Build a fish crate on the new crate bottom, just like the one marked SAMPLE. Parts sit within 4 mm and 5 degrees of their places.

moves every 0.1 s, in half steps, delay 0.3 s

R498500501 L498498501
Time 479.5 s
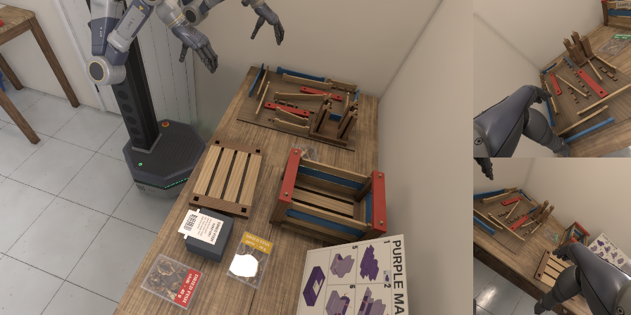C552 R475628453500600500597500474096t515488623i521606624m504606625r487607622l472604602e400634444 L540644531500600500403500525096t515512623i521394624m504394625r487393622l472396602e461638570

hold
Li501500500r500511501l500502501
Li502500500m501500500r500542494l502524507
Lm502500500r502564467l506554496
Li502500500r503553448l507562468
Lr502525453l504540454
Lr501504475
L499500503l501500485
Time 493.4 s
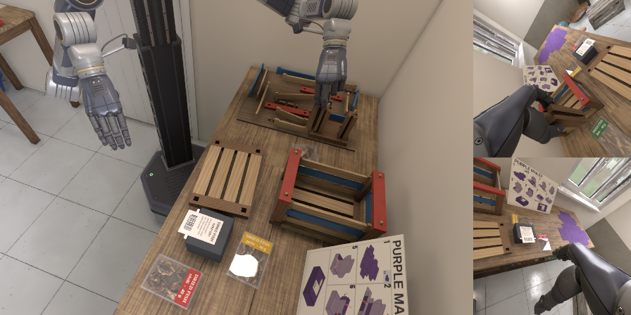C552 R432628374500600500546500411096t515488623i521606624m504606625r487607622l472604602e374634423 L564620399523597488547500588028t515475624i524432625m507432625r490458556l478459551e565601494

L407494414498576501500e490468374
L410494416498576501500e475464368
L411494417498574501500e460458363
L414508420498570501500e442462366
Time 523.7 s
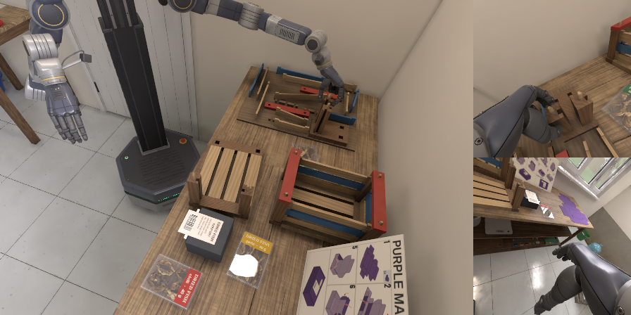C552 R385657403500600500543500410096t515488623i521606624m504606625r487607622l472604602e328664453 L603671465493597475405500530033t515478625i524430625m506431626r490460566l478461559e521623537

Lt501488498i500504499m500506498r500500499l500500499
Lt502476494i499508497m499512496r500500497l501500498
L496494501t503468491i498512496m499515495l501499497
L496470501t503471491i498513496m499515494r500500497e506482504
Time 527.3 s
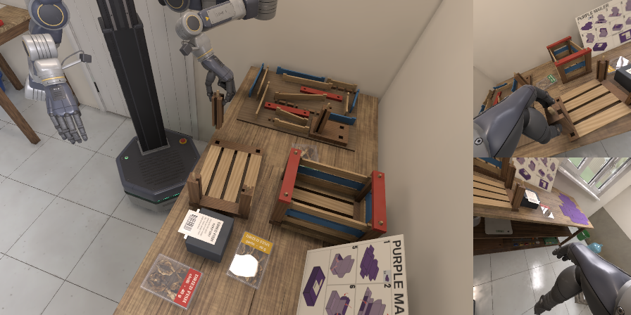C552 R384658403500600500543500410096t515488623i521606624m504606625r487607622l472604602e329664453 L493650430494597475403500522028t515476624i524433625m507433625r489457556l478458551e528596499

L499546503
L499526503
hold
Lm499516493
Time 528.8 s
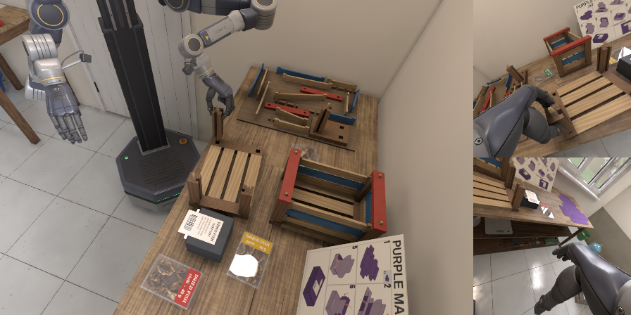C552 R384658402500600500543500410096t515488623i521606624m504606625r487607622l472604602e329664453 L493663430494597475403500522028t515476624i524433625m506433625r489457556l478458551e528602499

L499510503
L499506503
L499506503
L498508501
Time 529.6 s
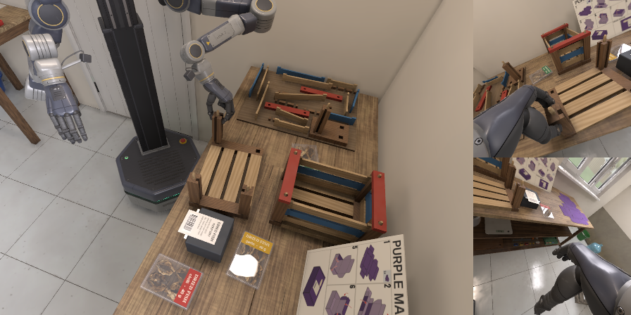C552 R384658403500600500543500410096t515488623i521606624m504606625r487607622l472604602e329664453 L493669430493596475403499523028t515476624i524433625m506433625r489457556l478458551e528606499

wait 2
L499512503e499502496
L499524503e498506494
L499518503
hold
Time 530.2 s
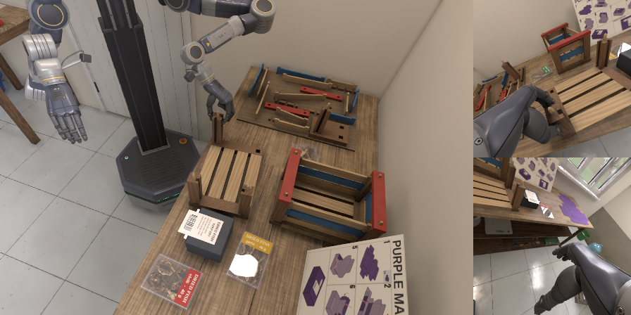C552 R384658403500600500543500410096t515488623i521606624m504606625r487607622l472604602e329664453 L493670430493596475403499523028t515476624i524433625m506433625r489457556l478458551e528606499

hold
Lt500485496i499507498m500508497
Lt500501500i500501500m500501500
Lt500502500i500498500m500499500
Lt500502500i500497500m500497500
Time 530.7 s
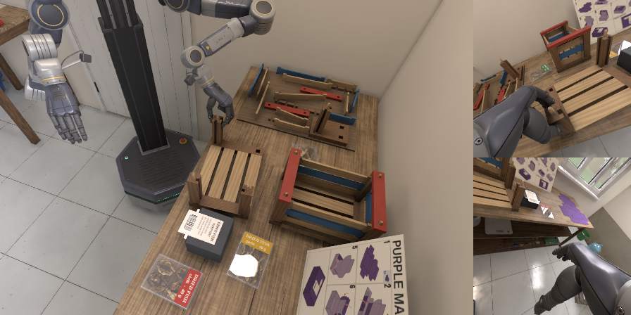C552 R384658403500600500543500410096t515488623i521606624m504606625r487607622l472604602e329664453 L493672430493596474403499523029t515476624i524433625m506433625r489457556l478458551e528607499

Lt500502500i500496500m500496500
L498500501t500504500i500495500m500494500r500501502l500501501
Lt500502500r500501504l500500503
Ll500501504
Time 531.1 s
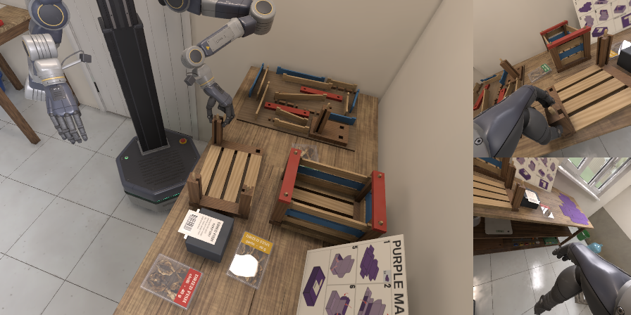C552 R384658402500600500543500410096t515488623i521606624m504606625r487607622l472604602e329664453 L493673430493596475403499523034t515479624i524430625m507430625r489457556l478458551e528607499

Lr500501507
Ll501502504
hold
Lr500500502l501501503
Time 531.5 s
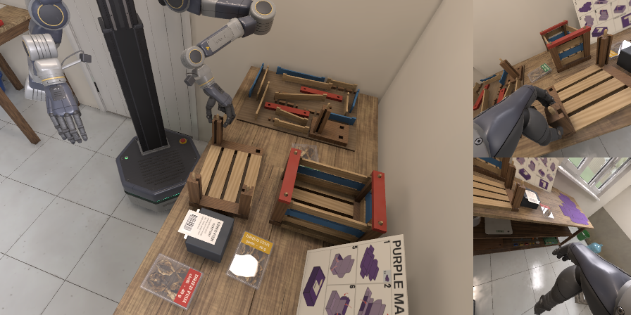C552 R384658402500600500543500410096t515488623i521606624m504606625r487607622l472604602e329664453 L493673430493596475403499523041t515481624i524426625m507425625r490459561l478459555e528607499

hold
Ll500500502
Lr500500501
L499484503
L499456503l501500500
L503432501e505466507
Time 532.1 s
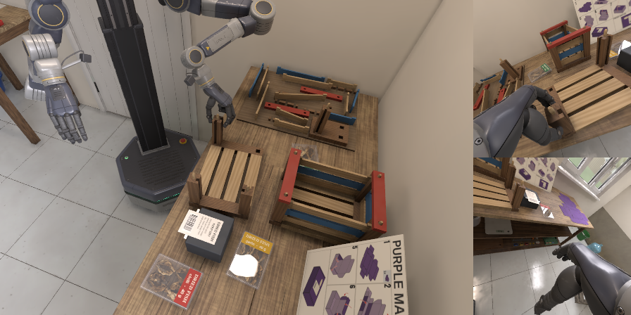C552 R384658402500600500543500410096t515488623i521606624m504606625r487607622l472604602e329664453 L493673430493596475403499523041t515481624i524426625m507425625r490459566l478461559e528607499

L505418502e506452510
L529420508502500499500i500499500
L564434515504500499500
L596456519506502498500t500501500m500499500e506464595
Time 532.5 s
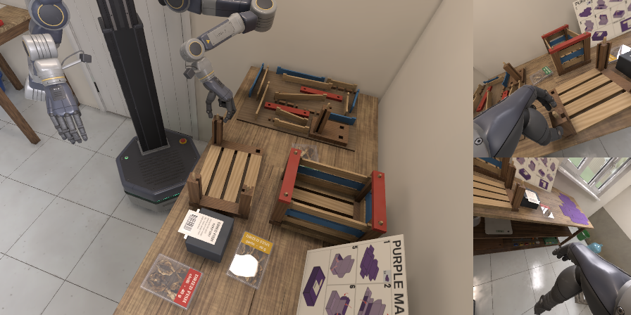C552 R384658402500600500543500410096t515488623i521606624m504606625r487607622l472604602e328664453 L494662430493596474403499523041t515481624i524426625m507425625r490460566l479461559e529600501

Re501498502 L615476523507504497500i500499500e498472596
L624486525509502496500i500499500e493478589
L624488525509502496500i500499500m500499500e489486575
L622488524507502497500t500501500i500499500m500499500e488488555
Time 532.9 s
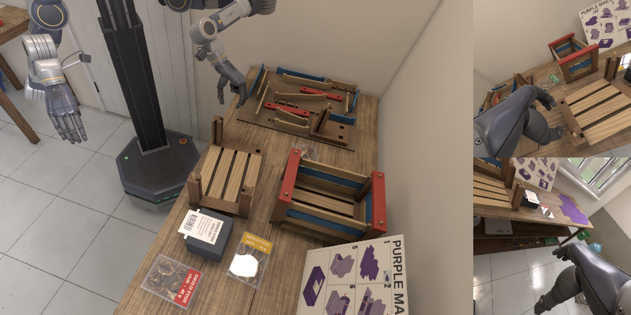C552 R384657403500600500543500410096t515488623i521606624m504606625r487607622l472604602e329663454 L510649433494597478403500524042t515482624i524425625m507425625r490460566l479461559e529592519

L622490524507502497500i500499500e490494539
L623490526509502496500t500502500i500498500m500499500e493496525
L623488526509502496500i500499500e495494515
L622488524509502496500t500502500i500498500m500498500e499498507
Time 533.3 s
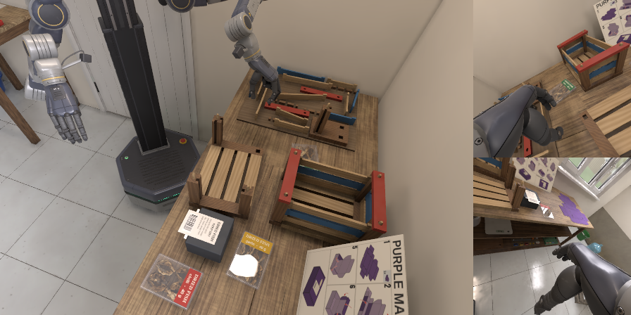C552 R384658402500600500543500410096t515488623i521606624m504606625r487607622l472604602e328664453 L537648438495599485403499526044t515482624i524424625m507424625r490460566l479461559e527589532

L622488524509504496500i500499500e502504495
L622488524507504495500e505506485
L622488524507502495500t500501500i500499500e507502474
L610500522509502496500t500501500m500499500
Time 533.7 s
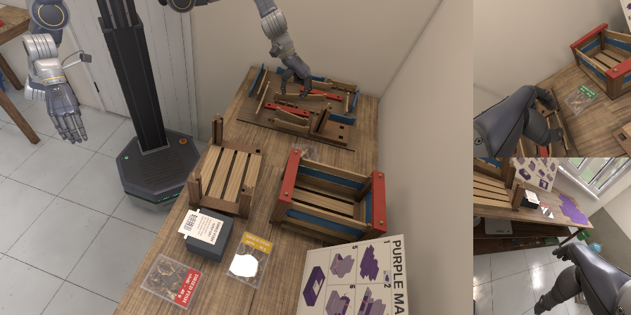C552 R385657403500600500543500410096t515488623i521606624m504606625r487607622l472604602e329664453 L565645444497600492404499528047t515484624i524422625m507422625r490460566l479461559e527589533

L595522518507502497500
L567542512505502496500
L531552507
L507542501
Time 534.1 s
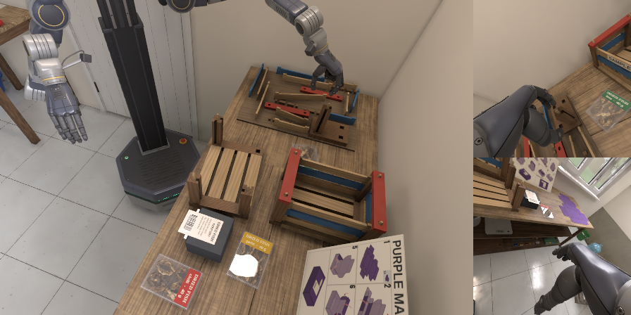C552 R385657403500600500543500410096t515488623i521606624m504606625r487607622l472604602e328664452 L591645449498600498404499530049t515485624i524421625m507421625r490460566l479461559e528592526

L497518499
L496502500
hold
hold
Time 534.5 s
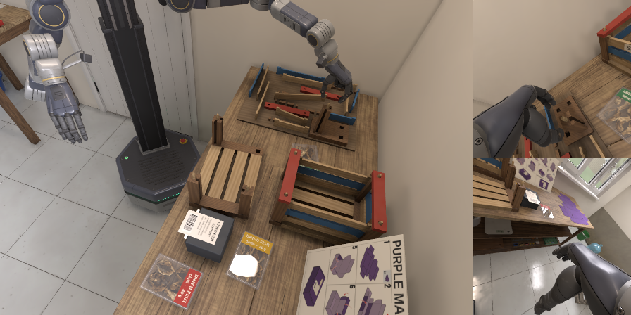C552 R385657403500600500543500410096t515488623i521606624m504606625r487607622l472604602e328664452 L599654451500600500405500530049t515485624i524421625m507421625r490460566l479461559e529597524

hold
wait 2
L494496500
hold
hold
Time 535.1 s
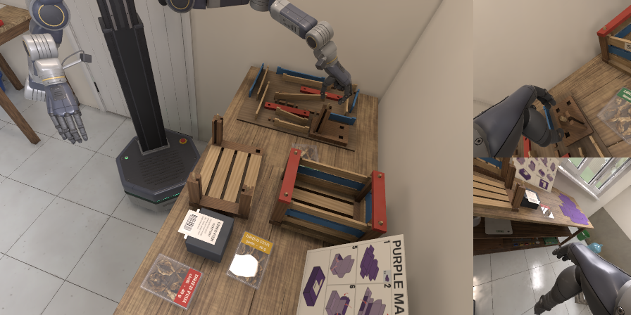C552 R385657403500600500543500410096t515488623i521606624m504606625r487607622l472604602e328664452 L599655450500600500405500530049t515485624i524421625m507421625r490460566l479461559e529597524

hold
L496518501e500502496
L496538500500498500500
L496548500
L496548501
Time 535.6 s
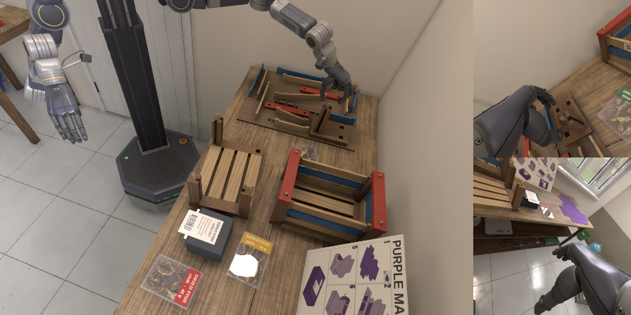C552 R385657403500600500543500410096t515488623i521606624m504606625r487607622l472604602e328664453 L598655450500600500405500530049t515485624i524421625m507421625r490460566l479461559e529597524

L499546503
L498538501
L496520501
hold
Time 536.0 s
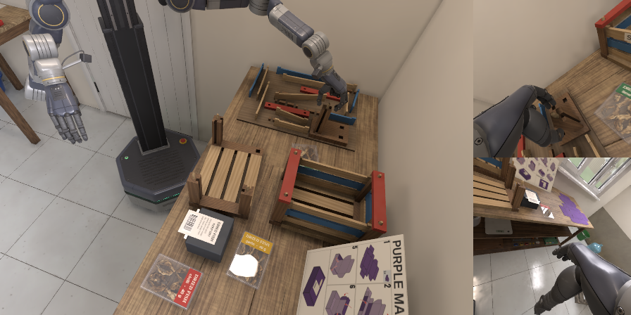C552 R385658403500600500543500410096t515488623i521606624m504606625r487607622l472604602e328664453 L598666450500600500404500529049t515485624i524421625m507421625r490460566l479461559e529603523

hold
L498498501t500495500i500504500m500505500
Li500505500
Lt500495500i500505500m500505500
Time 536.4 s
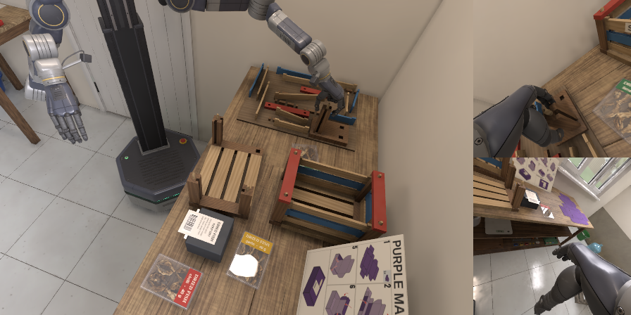C552 R385657403500600500543500410096t515488623i521606624m504606625r487607622l472604602e328664453 L598670450500600500404500529049t515485624i524421625m507421625r490460566l479461559e529605523

Lt500496500i500505500m500505500
L498498501t500496500i500505500m500505500
Lt500496500i500505500m500505500
Lt500496500i500505500m500506500
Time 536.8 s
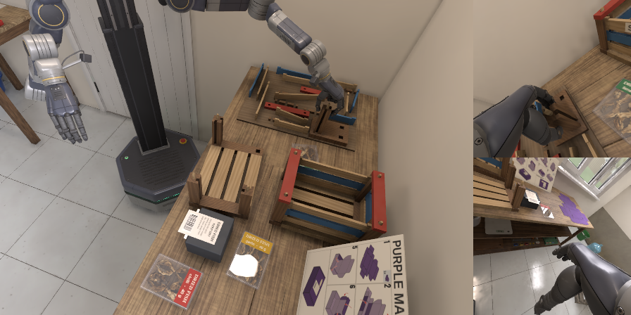C552 R385657403500600500543500410096t515488623i521606624m504606625r487607622l472604602e328664453 L598670450500600500404500529039t515480624i524427625m507427625r490460566l479461559e529605523

Lt500495500i500505500m500506500
Lt500495499i500502500m499503499
Lt501483496i499506498m499506497r500500497l500500498
Lt502473491i498511496m499511495
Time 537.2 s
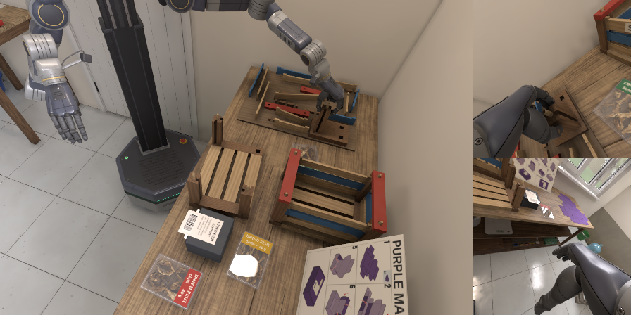C552 R385657403500600500543500410096t515488623i521606624m504606625r487607622l472604602e328664453 L598670450500600500404500529031t515478625i524432626m507432626r490460566l479461559e529605523

Lt503471491i498513496m500513495l501500497
Lt503471491i498515496m500515495r500500497l501499497
Lt502472491
Lr500500497l500500498
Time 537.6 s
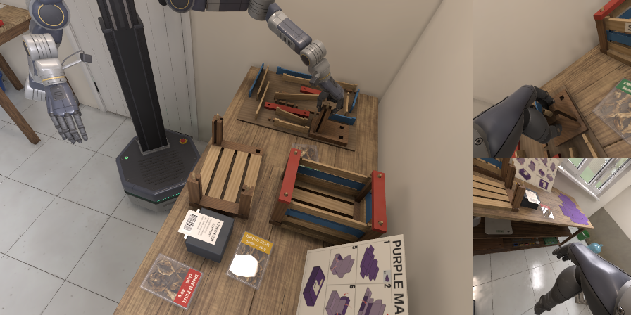C552 R385657403500600500543500410096t515488623i521606624m504606625r487607622l472604602e328664453 L598670450500600500404500529029t515475624i523432625m506432625r490460564l479461557e529605523

Lm499514494r500500497l500500498
hold
Lr500499497l500499498
hold
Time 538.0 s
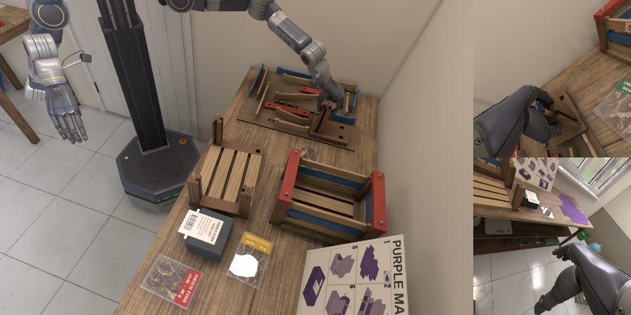C552 R385657403500600500543500410096t515488623i521606624m504606625r487607622l472604602e328664453 L598670450500600500404500529028t515475624i523432625m507432626r490460560l479460554e529605523

hold
L496470501r500499498l500499498e504480499
L494440500500502500500e503464503
L483422494500510500500e499462513
L464420484500522500500e497468520
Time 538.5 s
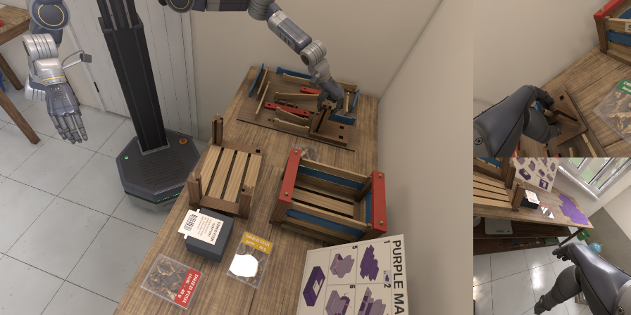C552 R385657403500600500543500410096t515488623i521606624m504606625r487607622l472604602e328664452 L598668450500600500404500529028t515475624i523432625m507432625r490459558l478459552e529603523

L429442468500546500500i499514496r500499499e493478526
L399468452500566500500e493496531
L384484443501576502500e496514521
L379490441501580502500e497520510
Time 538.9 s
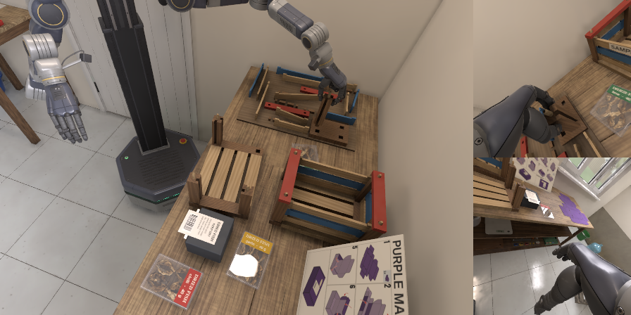C552 R385657403500600500543500410096t515488623i521606624m504606625r487607622l472604602e329664453 L590653446500600500412500547028t515475624i523432625m507432625r490458556l478458551e528596528

L377494440500582500500e501524493
L377492440498582501500e504526479
L377494440499582503500e507526463
L380498443501580502500e508526449
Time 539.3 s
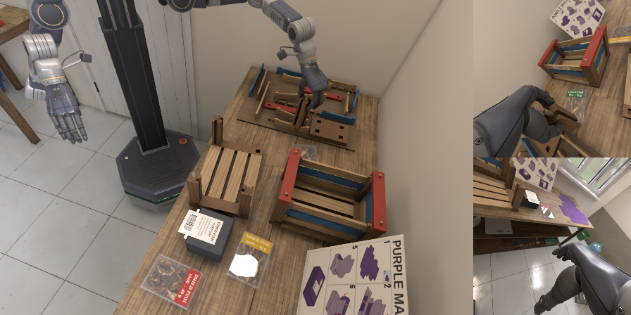C552 R385657403500600500543500410096t515488623i521606624m504606625r487607622l472604602e329664453 L564651434501600501453499588028t515475624i524432625m507432625r490457556l478458551e528599531

L396518451501568502500e505534448
L423540464500550500500e501540459
L456554481498528501500e498538473
L483552494499512503500e496530489
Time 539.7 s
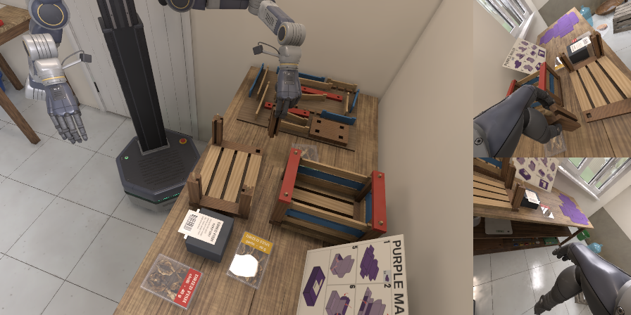C552 R385658402500600500543500410096t515488623i521606624m504606625r487607622l472604602e329664453 L540652422501600501509499600028t515475624i524432625m507432625r490457556l478458551e529605522

L494530500
L496508501500500500500
hold
hold
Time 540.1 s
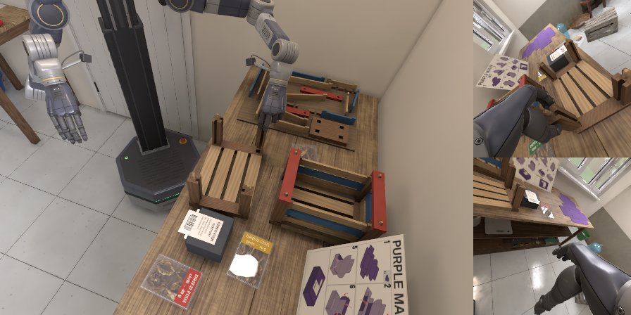C552 R385657403500600500543500410096t515488623i521606624m504606625r487607622l472604602e329664453 L534662419500600501523499597028t515475624i524432625m507432625r490457556l478458551e528611519

hold
L500512500
L500526500501498502500
L498522501
L499510503
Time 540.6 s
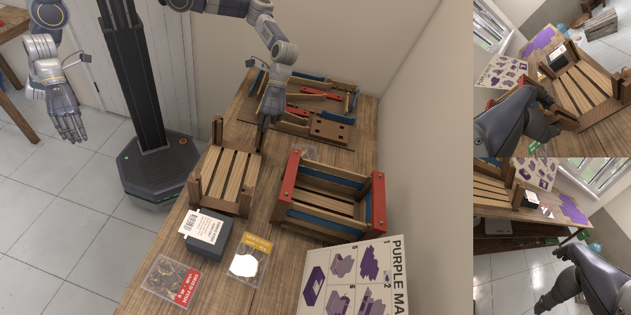C552 R385658403500600500543500410096t515488623i521606624m504606625r487607622l472604602e329664453 L534662419500600501522499597028t515475624i524432625m507432625r490457556l478458551e528612519

L499504503
L499506503
L498506501t503471490
L498506501
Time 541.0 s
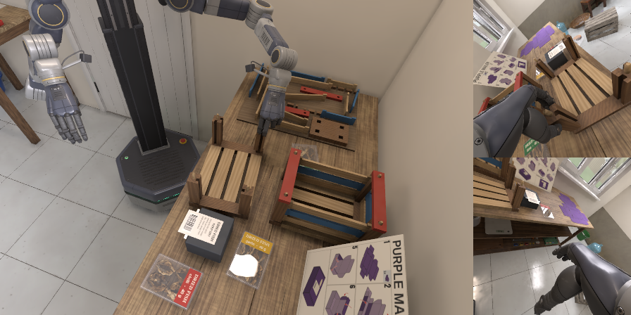C552 R385658402500600500543500410096t515488623i521606624m504606625r487607622l472604602e329664453 L534667419499600501522499598028t515475624i524432625m507432625r490457556l478458551e527614519

hold
hold
hold
hold
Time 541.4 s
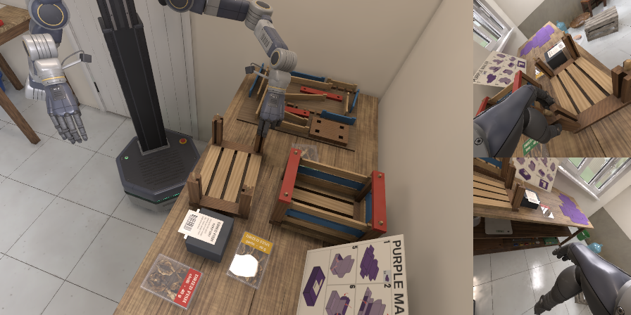C552 R385657403500600500543500410096t515488623i521606624m504606625r487607622l472604602e329664453 L534668419499600501522499598028t515475624i524432625m507432625r490457556l478458551e527615519

hold
L498512501498502501500
L498524501
L498518501
L499504503499500498500
hold
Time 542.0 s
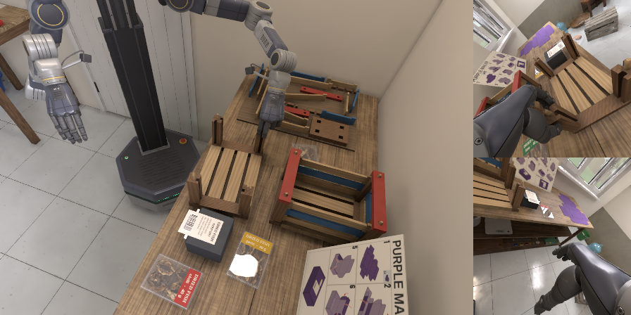C552 R384657403500600500543500410096t515488623i521606624m504606625r487607622l472604602e329664453 L534671419499600501522500597028t515475624i524432625m507432625r490457556l478458551e527617519

hold
L498500501t503478494i498511497m499511496
Lt501492498i499504499m500504499
Lt500501500i500499500m500499500
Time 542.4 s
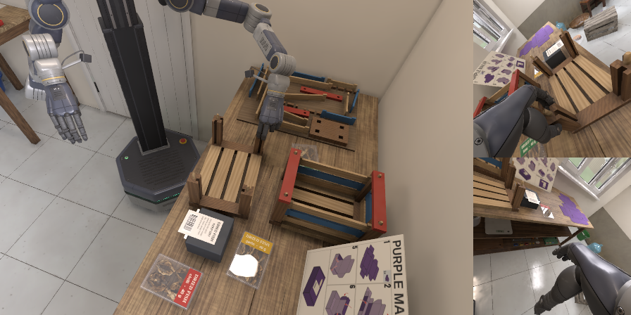C552 R384658403500600500543500410096t515488623i521606624m504606625r487607622l472604602e329664453 L534672419500600500522500597028t515475624i524432625m507432625r490457556l478458551e526618519

Lt500502500i500498500m500498500
Lt500503500i500497500m500497500
Lt500504500i500496500m500496500
Lt500504500i500495500m500495500r500500503l500501504
Lt500502500i500497500m500497500r500501503l500501503
